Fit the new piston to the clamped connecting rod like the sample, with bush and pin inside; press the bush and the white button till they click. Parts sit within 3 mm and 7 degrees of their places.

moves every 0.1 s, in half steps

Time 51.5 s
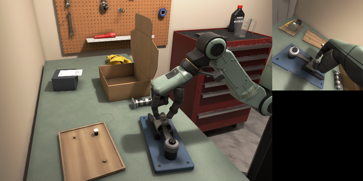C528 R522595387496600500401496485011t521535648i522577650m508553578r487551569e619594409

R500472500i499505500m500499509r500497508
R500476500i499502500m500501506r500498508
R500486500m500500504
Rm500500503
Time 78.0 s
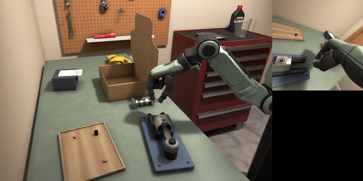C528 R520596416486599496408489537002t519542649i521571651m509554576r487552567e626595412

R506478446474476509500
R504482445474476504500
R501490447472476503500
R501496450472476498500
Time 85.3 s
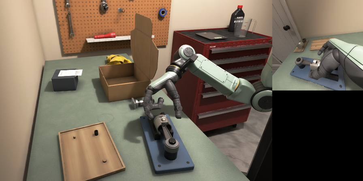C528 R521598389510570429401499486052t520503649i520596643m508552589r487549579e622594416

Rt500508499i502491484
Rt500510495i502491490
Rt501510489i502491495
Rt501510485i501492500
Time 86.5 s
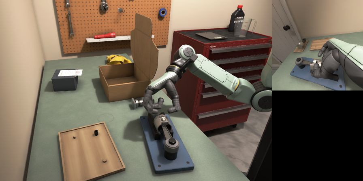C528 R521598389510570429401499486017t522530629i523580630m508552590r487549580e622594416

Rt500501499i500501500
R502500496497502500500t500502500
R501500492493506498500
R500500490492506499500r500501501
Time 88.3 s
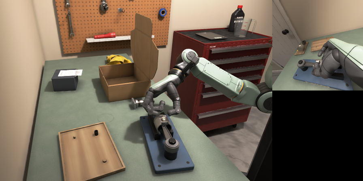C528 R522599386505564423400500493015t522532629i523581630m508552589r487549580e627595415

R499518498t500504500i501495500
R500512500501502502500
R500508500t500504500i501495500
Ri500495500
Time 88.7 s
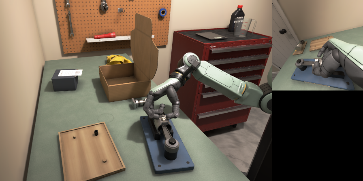C528 R521601386503565424400499495009t522536629i524576630m508552589r487549580e629595414

Ri500495500
Rt499502500i500495500
Rt500502500i501495500
Rt499503500
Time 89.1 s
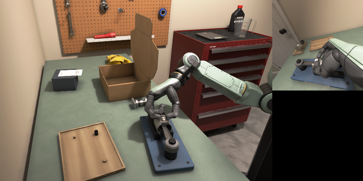C528 R521601386503565424400499496004t523538629i524570631m508552589r487549580e629595414

Rt499503500
Rt500499500
Rt500501499i500498499r500500499
Rt500502499i501496498m500500496r500500496
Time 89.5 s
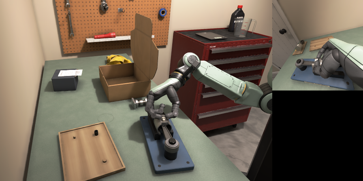C528 R521601386503565424400499496002t523539628i525569631m508552589r487549580e629595414

Ri500497498
Rt500504499i501496498m500500496r500500496
Ri500496498m500500496r500500497
Rm500500496r500500497
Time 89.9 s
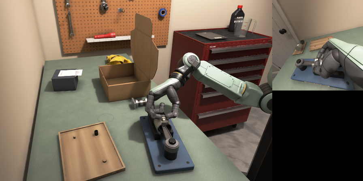C528 R521602386503565424400500496002t523539628i525568631m508552584r487549575e629595414

Rm500500496r500500497
R499498498m500500496r500501497
R499492498
R500488500i501496499m500501498r500501498
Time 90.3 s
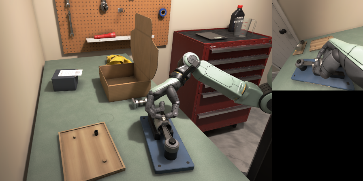C528 R521601386503565424400500496002t523539629i524568631m508552579r487550572e629595414

R500486500t499502499i500497499m500501500
R500482500m500500502r500500501
R500480500m500500503
R500488500
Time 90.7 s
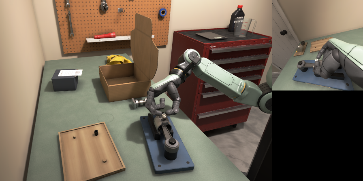C528 R521597386503565424400500496003t522539629i524568631m508553580r487550572e628595414

hold
hold
hold
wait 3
R490488500507500500500
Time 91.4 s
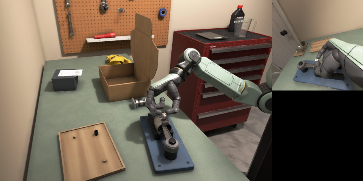C528 R521597386503565424400500496003t522539629i524568631m508553581r487550572e627595414

R480476500516498501500
R469478498527498503500
R458484496534498505500
R453488497536498506500
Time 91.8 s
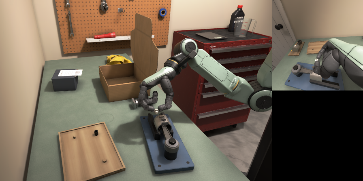C528 R513593386502580440400498494003t522539629i524568631m508553581r487550572e618593415

R450492499538498505500
R449496498538500505500
R450500497538500505500
R452504498539500506500
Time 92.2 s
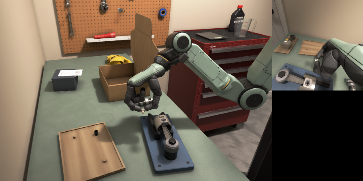C528 R502593387500594465400497492003t522539629i524568631m508553581r487550572e605590413

R452508498539500506500t501503499m500500501r500500501
R453512497536500506500t501504499i501496498
R455516496538498505500i501495498m500500499r500500499
R455518496539498506500t501505499m500500498
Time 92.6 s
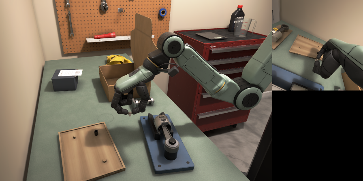C528 R491596388496600493401496490003t523539629i525568631m508553581r487550572e596587408

R456518495539498506500m500500497r500501497
R456518495538500505500
R455516496536500506500
R455518496538498507500
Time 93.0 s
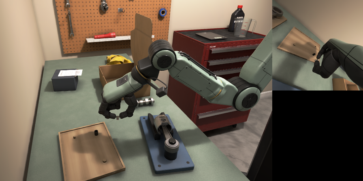C528 R481600388493597522401495488002t523539630i525568631m508553579r487551570e590584402

R458520496539498506500
R459520498538498505500
R459520498538500505500
R458518501538500505500
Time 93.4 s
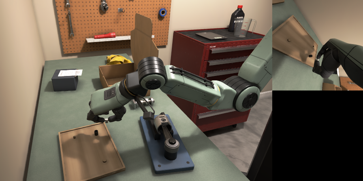C528 R472604389490587549401496486002t523539630i525568631m508553579r487551570e585580396

R461520501538498505500
R464522499535496504500
R469524498532496504500
R477526499524496502500
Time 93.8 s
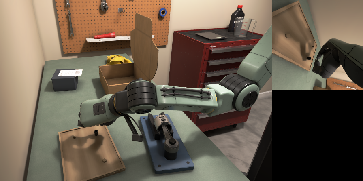C528 R464607389487571570401498484002t523539630i525568631m508553579r487551570e580576390

R484526499517496503500
R494518499t500504498i501496498m500501499
R499506498t500503498i501497498m500500501r500500501
R500502500m500500502r500499502
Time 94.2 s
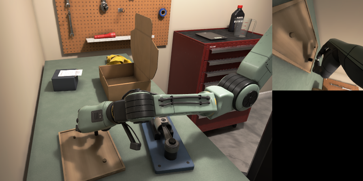C528 R462610389486567573402498482003t523539629i525568631m508553579r487551570e579575389

Ri500497498m500499503
Rr500499502
hold
hold
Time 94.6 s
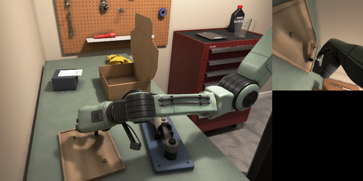C528 R462610389485567573402498482002t523539629i524568631m508552581r487550572e579575389

R500506500501500494500
R502512499503500490500
R500512500504500492500
R500510500
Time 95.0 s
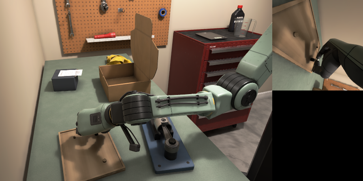C528 R463613389489566574402503482002t523539629i524568631m508552581r487550572e578573388

R500508500
R503508500
hold
R500502500
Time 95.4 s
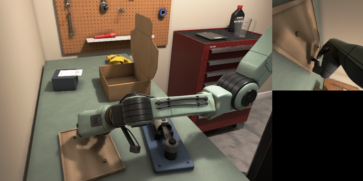C528 R463614389489566574402503482002t523539629i524568631m508552581r487550572e578574388

hold
hold
R500500500
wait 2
R500502500
R500504500
R500506500
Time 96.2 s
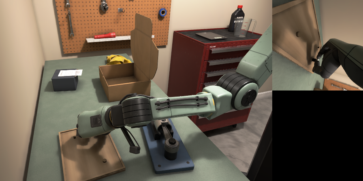C528 R463615389489566574402503482002t523539629i524568631m508552581r487550572e578573388

R500504500
R500502500
Rm500500501
Rt500501500i500499500
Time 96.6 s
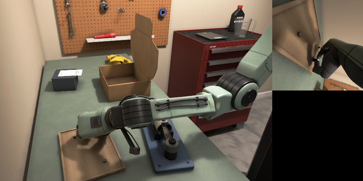C528 R463615389489566574402503482002t523539629i524568631m508552582r487550572e578573388

Rt500499500i500501500m500500499
Rm500500499
Rt500498500i500502500
Rt500498500i500504500m500500502r500500502
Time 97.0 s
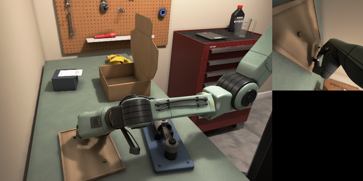C528 R463615389489566574402503482004t523538629i524570631m508552581r487550573e578573388

Rt500495500i499508500m500500505r500499504
Rt500492501i499510499m500500507r500499505
Rt500494499m500500506r500499505
Rt499498499
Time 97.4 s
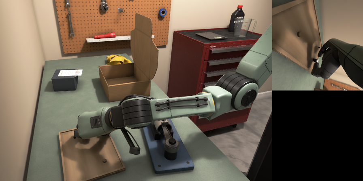C528 R463615389489566574402503482016t523531629i523580630m508552588r487548578e578573388

Rt499501499m500500502
Rr500500501
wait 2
R500498500492500499500
R501498502480500497500
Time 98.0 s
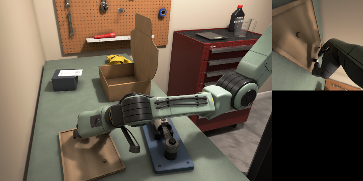C528 R463615389489570571402503482015t522532628i523580630m508552589r487548580e578574389

R501496504472502496500
R499494506468502496500
R498492504465502496500
R499494506462502495500
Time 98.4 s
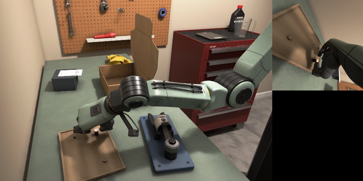C528 R463615389492583555402502483015t522532628i523580630m508552589r487548580e577575393

R498494507462502495500
R498496507462502495500
R500496507462502495500
R500498507462502495500
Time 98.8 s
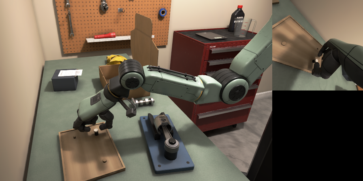C528 R463614389496597525401501484015t522532628i523580630m508552589r487548580e576575400

R499498508464502494500
R499498508466502495500
R499500506473502497500
R501500504482502499500
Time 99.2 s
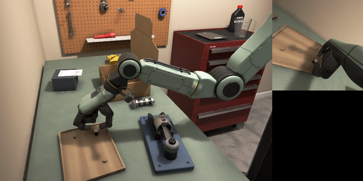C528 R463614390500600505401500485015t522532628i523580630m508552589r487548580e576575406

R501500502490500500500
R500500500497500500500
R500500500
hold
hold
